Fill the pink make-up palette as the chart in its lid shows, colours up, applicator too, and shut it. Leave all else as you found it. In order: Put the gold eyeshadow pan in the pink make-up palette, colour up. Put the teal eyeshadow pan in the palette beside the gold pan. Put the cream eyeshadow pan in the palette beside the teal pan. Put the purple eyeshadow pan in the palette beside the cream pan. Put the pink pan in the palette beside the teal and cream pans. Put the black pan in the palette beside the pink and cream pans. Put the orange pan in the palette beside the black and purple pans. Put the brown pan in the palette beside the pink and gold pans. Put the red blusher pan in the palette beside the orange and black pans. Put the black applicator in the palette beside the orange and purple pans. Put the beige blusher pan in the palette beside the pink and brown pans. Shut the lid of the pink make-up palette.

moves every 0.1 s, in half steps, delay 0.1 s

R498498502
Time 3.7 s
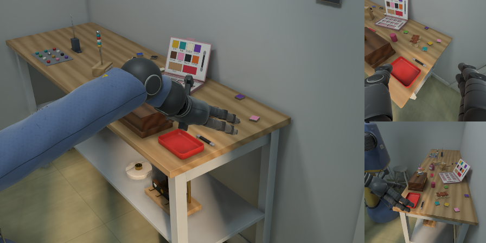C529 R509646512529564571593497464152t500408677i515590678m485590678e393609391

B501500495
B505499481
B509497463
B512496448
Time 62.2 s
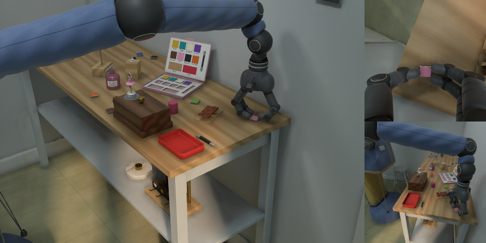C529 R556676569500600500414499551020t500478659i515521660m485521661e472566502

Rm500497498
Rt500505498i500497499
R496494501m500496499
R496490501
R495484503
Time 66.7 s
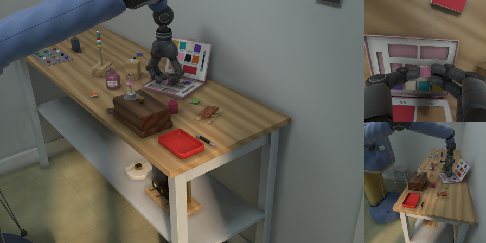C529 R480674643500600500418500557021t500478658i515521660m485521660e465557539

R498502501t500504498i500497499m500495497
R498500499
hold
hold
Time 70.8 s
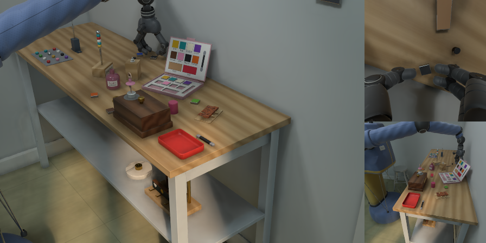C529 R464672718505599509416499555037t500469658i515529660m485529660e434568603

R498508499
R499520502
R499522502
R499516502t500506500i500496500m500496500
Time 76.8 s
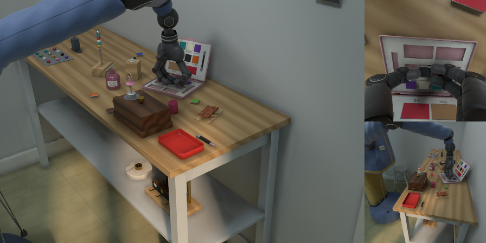C529 R488674638504600507418499557020t500478658i515521660m485521660e467555530

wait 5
R498496499
hold
hold
hold
R496498499t500506496i500495498m500497500
hold
hold
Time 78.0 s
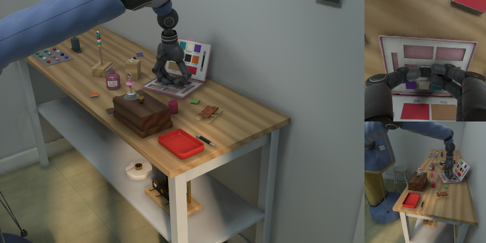C529 R488674638504600507418499557020t500479658i515522660m485522661e467555529

hold
hold
hold
R499496502500498500500
hold
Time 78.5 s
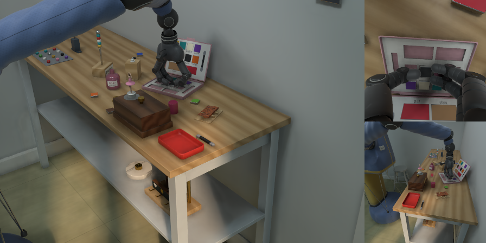C529 R488674638504600507418499557020t500479658i515522661m485522662e467555529

hold
hold
hold
R498498499
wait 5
Rt500504498i500494497m500496498
R496494501
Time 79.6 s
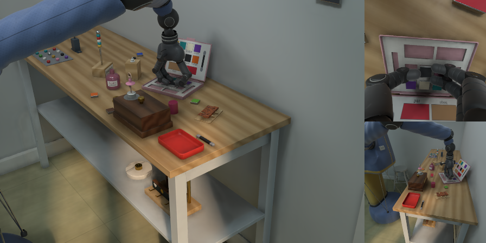C529 R488674638504600507417499556020t500479658i515522661m485522662e467556529

hold
R498496501
hold
R498500499
hold
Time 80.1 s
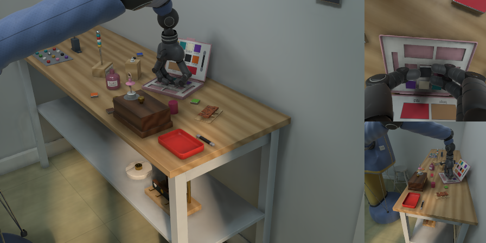C529 R488674638504600507417499556020t500479658i515522660m485522661e467555530

hold
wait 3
R498498499503500503500
R498498499505500506500t500504499i500496498m500497499
Rt500501499i500499499m500499499
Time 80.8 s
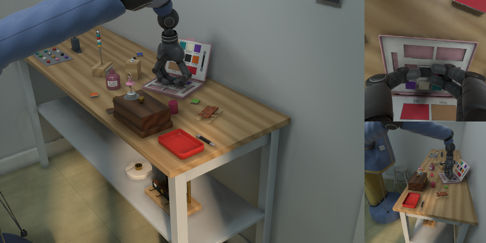C529 R488674638503600507417498556020t500479658i515522660m485522661e467556529

Rt500499500i500501500m500501500
Rt500498500i500502500m500502500
Rt500498500
Ri500501500
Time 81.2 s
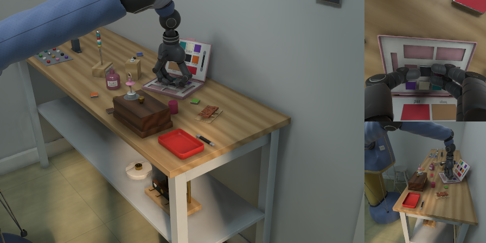C529 R488674638501600509417496556022t500478658i515522660m485522661e467557527

R496492499502502501500t500496500i500502500m500503499
R486468498505502497500m500502499
R473442494509506492500t500497501
R450434487515512484500e494470436
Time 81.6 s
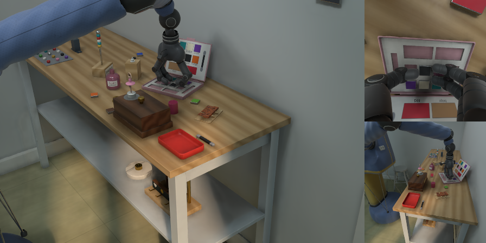C529 R487672638501599510418495556027t500475658i515524660m485525661e467556525

R427444479523518478500e496476415
R408462473530522476500e500492408
R395476473536526477500e503504420
R388482477537530482500e501504446
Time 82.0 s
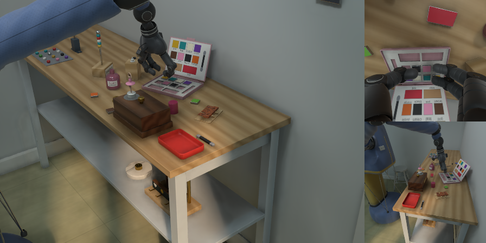C529 R474661634518595524424498565029t500473659i515525660m485525660e466550509

R383482480532532491500e498494479
R378478481524532503500e492480506
R377478480513532514500e488468528
R384492482496530526500e483466549
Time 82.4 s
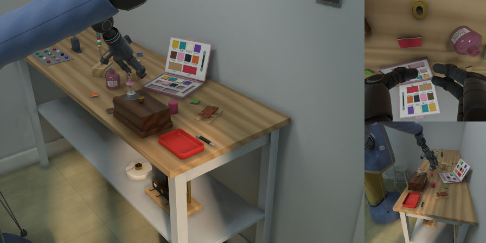C529 R447656630533585540443485581029t500473659i515525660m485525660e464545507

R392512485481528536500e485474564
R405528489470526539500
R417536492463524539500
R428540496465520535500
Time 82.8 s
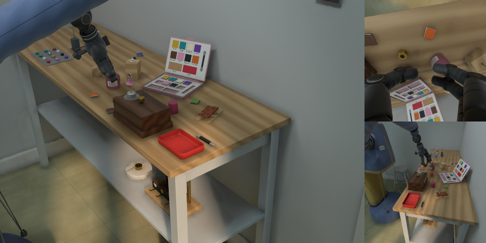C529 R428659626522594526462484591029t500473659i515525660m485525660e462541518

R440540497470516531500
R456536500477512522500
R471532500483508514500e503522538
R481522501491504508500
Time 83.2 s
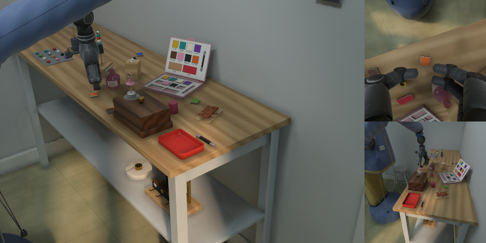C529 R415668625503600504476497597029t500473659i515525660m485525660e462546533

R489512501
hold
R498500499
hold
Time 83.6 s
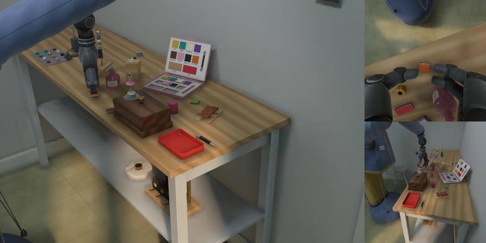C529 R413671625500600500477500597029t500473659i515525660m485525660e462547536

hold
hold
R499510498
R499520496
R499522498
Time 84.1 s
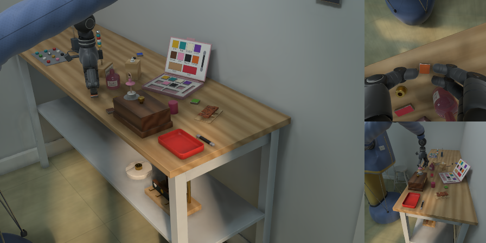C529 R413673624500600500477500597029t500473659i515525660m485525660e462548536

R498514499t500505500i500495500m500495500
R498508501t500506500
Rt500506500i500495500m500495500
Ri500495500m500495500
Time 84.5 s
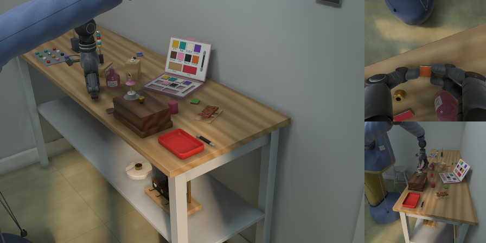C529 R413676624500600500477500597021t500478659i515521660m485521660e463551537

R498498499t500499499i500499499m500499499
Rt500500498i500498498m500498498
Rt500503497i500497498m500497498
Rt500504497
Rt500505498i500496499m500496499
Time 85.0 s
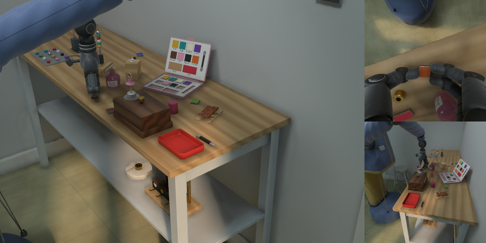C529 R413676624500600500477500597021t500477658i515520660m485520660e463551536

hold
R498492501
R498486499t500505498
R502476499501500498500
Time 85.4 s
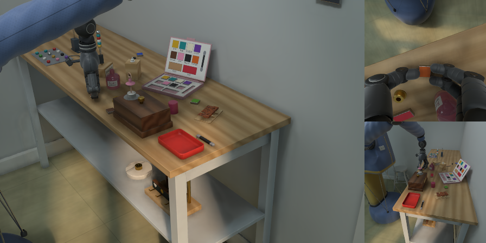C529 R413676624500600500477500597020t500477659i515520660m485520660e463551536

R507466496504498495500e494476477
R523454494510494488500e496468457
R540446493516488482500e497468441
R560452493522482475500e499474427
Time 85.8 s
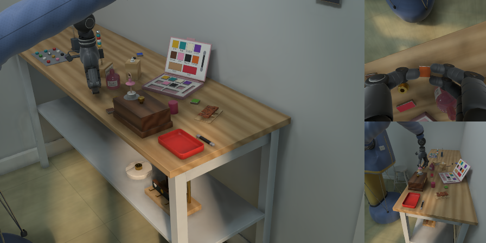C529 R416669623504600504475497597020t500477659i515520660m485520660e462546532

R574462495526478468500
R583474495528476462500
R585484500528476460500
R590492506524476461500e517532430
